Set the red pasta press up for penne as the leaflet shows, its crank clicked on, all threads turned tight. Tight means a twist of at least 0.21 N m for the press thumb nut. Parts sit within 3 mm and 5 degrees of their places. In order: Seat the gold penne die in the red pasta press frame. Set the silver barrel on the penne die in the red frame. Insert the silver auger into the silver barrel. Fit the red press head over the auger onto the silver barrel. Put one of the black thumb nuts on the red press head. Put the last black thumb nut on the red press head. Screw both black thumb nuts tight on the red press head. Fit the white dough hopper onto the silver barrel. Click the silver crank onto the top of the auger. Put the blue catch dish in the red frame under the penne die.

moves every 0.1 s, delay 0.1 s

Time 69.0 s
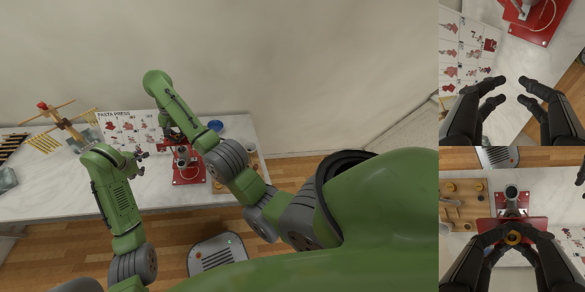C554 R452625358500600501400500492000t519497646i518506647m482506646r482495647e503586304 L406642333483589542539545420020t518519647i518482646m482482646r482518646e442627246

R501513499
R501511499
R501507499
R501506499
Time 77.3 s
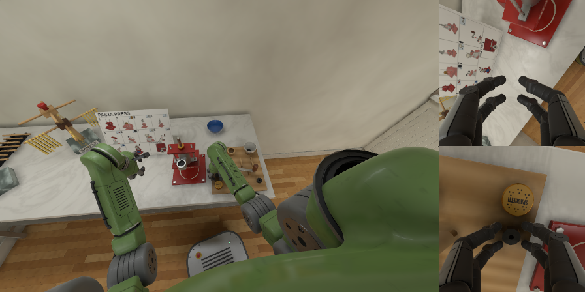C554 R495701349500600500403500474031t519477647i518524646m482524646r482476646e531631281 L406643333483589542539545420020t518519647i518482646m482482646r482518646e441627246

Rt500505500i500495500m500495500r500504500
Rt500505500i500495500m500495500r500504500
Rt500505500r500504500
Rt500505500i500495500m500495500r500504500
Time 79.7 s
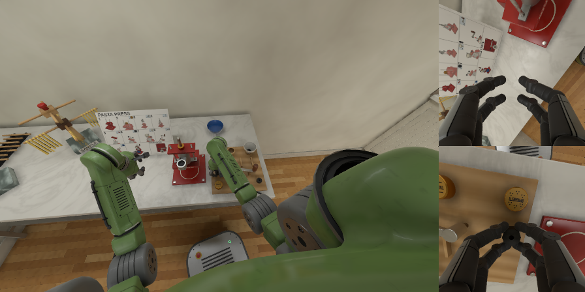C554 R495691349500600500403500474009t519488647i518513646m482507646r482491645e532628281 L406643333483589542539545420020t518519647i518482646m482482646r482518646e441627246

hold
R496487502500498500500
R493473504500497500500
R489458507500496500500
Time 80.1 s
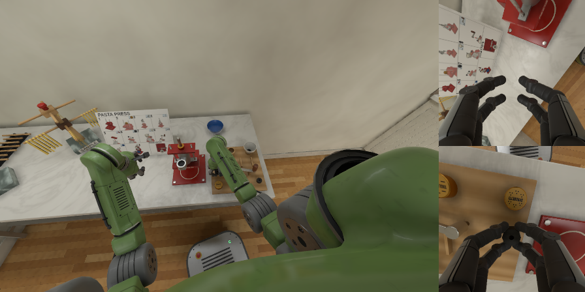C554 R494688350500600500404500473009t519488647i518513646m482507646r482491645e531627281 L406643333483589542539545420020t518519647i518482646m482482646r482518646e441627246

R487451508500495500500
R485447509500494500500
R485447509500494500500t499509496i500490496m500489495r500509496
R485446509500494500500i500488495m500488494r500511495
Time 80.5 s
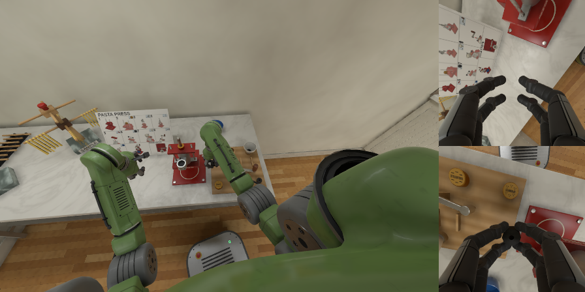C554 R489669353500600500406500466009t519488647i518513646m482507646r482491645e528620286 L406643333483589542539545420020t518519647i518482646m482482646r482518646e442627246

R485447509500494500500i500490496m500489495r500509496
R484447510499493500500t499507497i500492497m500492496r500507497
R482448511499493500500
R477450513500490500500
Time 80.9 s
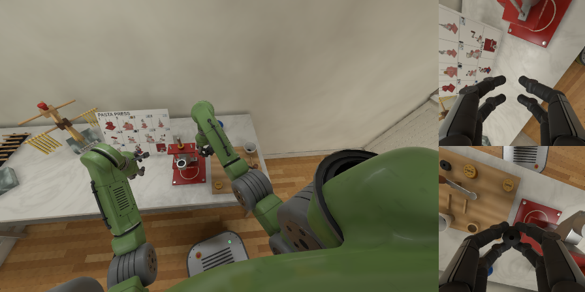C554 R482647358500600500409500458008t519488646i518513646m482507646r482492645e522607293 L406643333483589542539545420020t518519647i518482646m482482646r482518646e442627246

R471455515500487500500
R465461517500484500500
R460465518500481500500e471465526 Le500501501
R458468518501478501500e469468526
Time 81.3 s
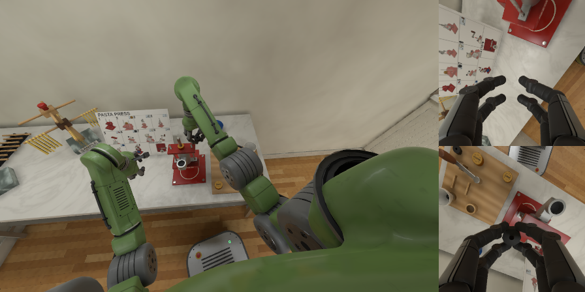C554 R467628365501600499422500438008t519488646i518513646m482507646r482492645e510589306 L406643333483589542539545420020t518519647i518482646m482482646r482518646e442627245

R456470516501475501500t499508497i500490497m500489496r500509497e468472526
R455477509501470501500t499509497i500488496m500488495r500510496e467479521
R454483501501464501500t499510496i500488495m500487494r500511495e467485513
R459491487501459501500
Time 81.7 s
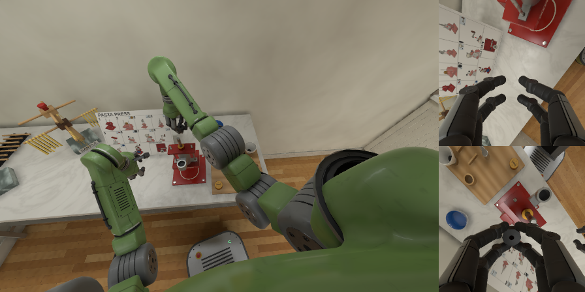C554 R452619369501600499447500415008t519488647i518512646m482507646r482492645e500580313 L406644333483589542539545420020t518519647i518482646m482482646r482518646e442627245

R466499476500457501500
R479517471500464501500e492516486
R491533474500475501500e500526484 Le499499501
R499536482500485501500e505526487
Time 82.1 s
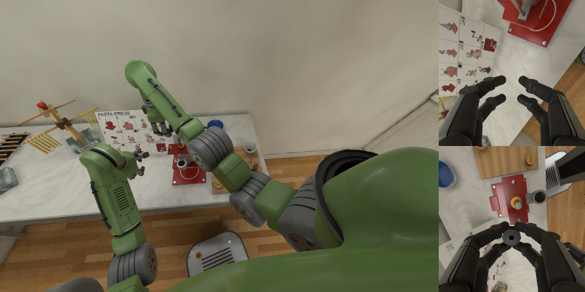C554 R439622361501600500498500400007t519489647i518512646m482507646r482492645e493580311 L406643333483589542539545420020t518519647i518482646m482482646r482518646e442627246

R501528490500492501500t499506497i500492497m500492496r500507497e505518492
R501515496
R501506498500499500500
hold
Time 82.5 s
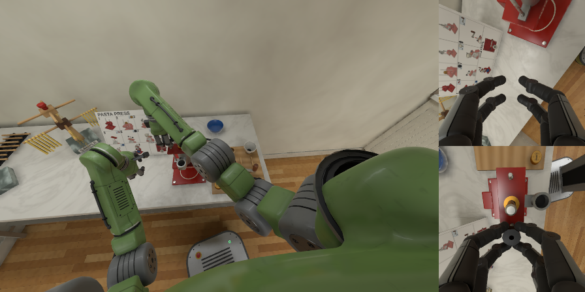C554 R438631357500600500509500400008t519488647i518512646m482507646r482492645e494588307 L406643333483589541539545420020t518519647i518482646m482482646r482518646e442627246

hold
hold
hold
R503499499
hold
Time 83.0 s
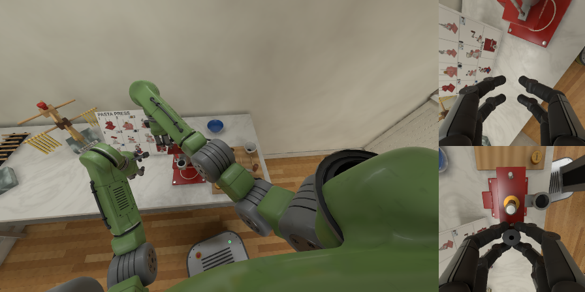C554 R439631357500600500509500400008t519488646i518512646m482507646r482492645e494588307 L406643333483589542540545420020t518519647i518482646m482482646r482518646e442627246

hold
hold
R502501499
R502503498501500500500
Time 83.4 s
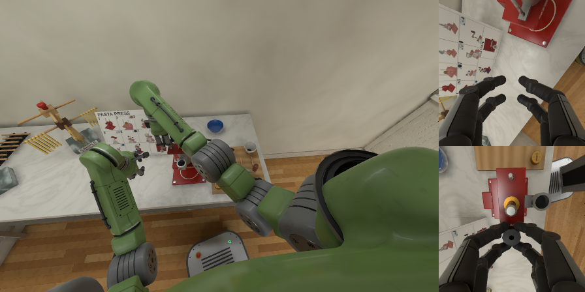C554 R439631357500600500509500400008t519488646i518512646m482507646r482492645e494588307 L406643333483589542540545420020t518519647i518482646m482482646r482518646e442627246

R502505499
R501505499
R501506499
R501506499
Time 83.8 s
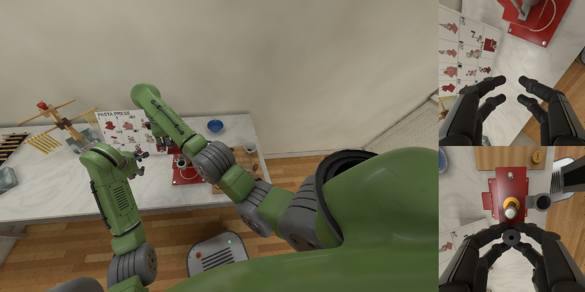C554 R439634357500600500509500400008t519488646i518512646m482507646r482492645e494590306 L406643333483589542539545420020t518519647i518482646m482482646r482518646e442627246

R502505499
R502504499
hold
hold
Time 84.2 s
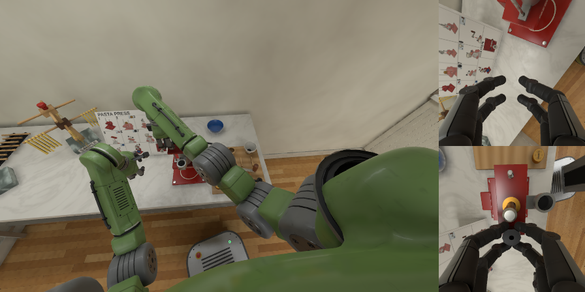C554 R439636357500600501509501400008t519488646i518512646m482507646r482492645e495591306 L406643333483589542540545420020t518519647i518482646m482482646r482518646e442627246

hold
R501502499
R501504499
R502506499
R502505500
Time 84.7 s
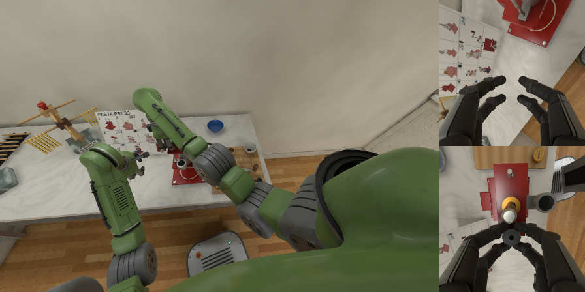C554 R439637357500600500509500400008t519488646i518512646m482507646r482492645e495592306 L406643333483589542540545420020t518519647i518482646m482482646r482518646e442627246

hold
Rt499508497i500491497m500490496r500508497
R502500499t499508497i500489496m500488495r500509496
Rt499509496i500488495m500487494r500511495
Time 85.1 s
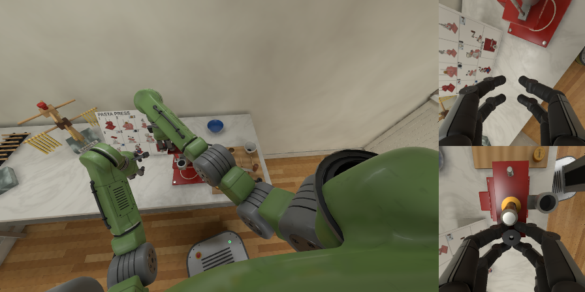C554 R439638357500600501509501400007t519489646i518512646m482507646r482492645e495593306 L406643333483589542540545420020t518519647i518482646m482482646r482518646e442627246

Ri500489495
Rt499504498i500494497m500495497r500504498
R502499499t499494500i500505500m500507500r500493500
R502498499t499488501i500511501m500516501r500485501
R502496500t499488500i500512501m500517501r500484501
R502484500t500490500i500510501m500517501r500484502
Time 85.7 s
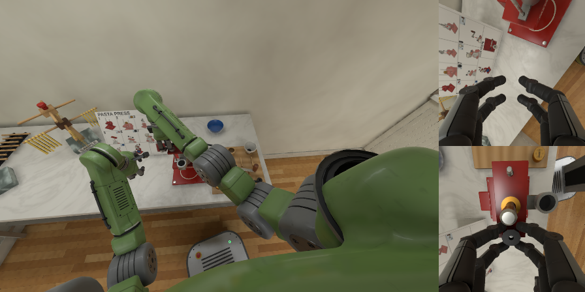C554 R439638357500600500509500400025t518479647i518520646m482518646r482481646e495593306 L406643333483589542540545420020t518519647i518482646m482482646r482518646e442627246

R502471500t500496500i500505500m500507500r500493501
R504457500500501500500t500499500i500501500m500501500r500499500
R510450501500502500500t500501500
R525455504500506500500
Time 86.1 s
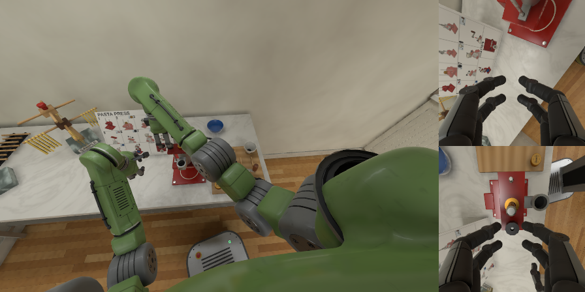C554 R441623358500600501508501400033t518475646i518524646m482525647r482475646e495582306 L406643333483589542540545420020t518519647i518482646m482482646r482518646e442627246

R541469507499510500500r500501500
R552487508498513500500
R556501507498513500500
R555517504499512499500
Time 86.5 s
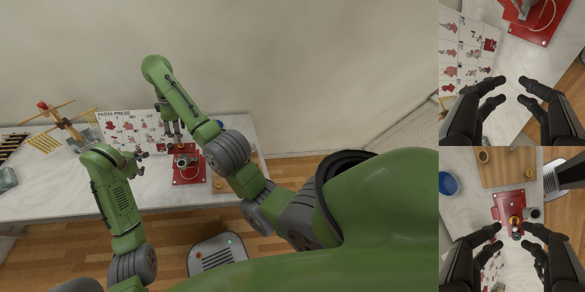C554 R456615361499600500494500400032t518476646i518524646m482524647r482476646e503577306 L406643333483589542540545420020t518519647i518482646m482482646r482518646e442627246

R552526501499512499500
R550530499499512499500
R550530497499511499500
R549530495499511500500
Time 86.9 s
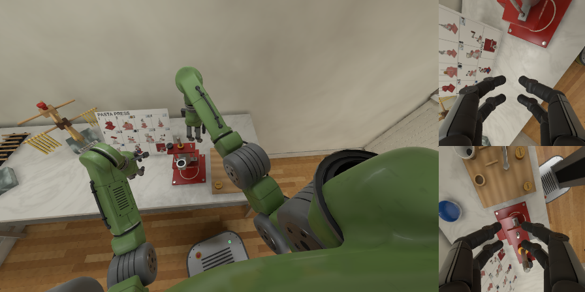C554 R479626361499600499476499403032t518476646i518524646m482524647r482476646e518588300 L406643333483589542539545420020t518519647i518482646m482482646r482518646e441627246

R549530494499511500500
R550529493499511499500
R550529492499510499500
R550528490499510499500
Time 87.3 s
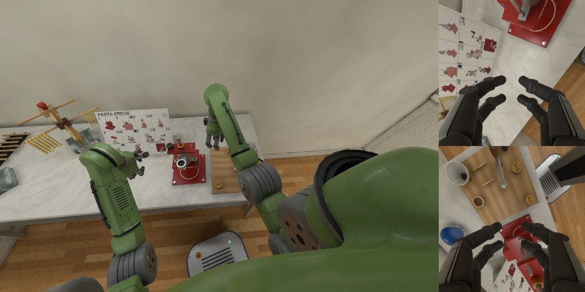C554 R499638359499600498461498408032t518476646i518524646m482524647r482476646e528601293 L406643333483589542539545420020t518519647i518482646m482482646r482518646e441627246

R549527489499510499500
R549527487499510499500
R548527486499509499500
R548526485499509499500
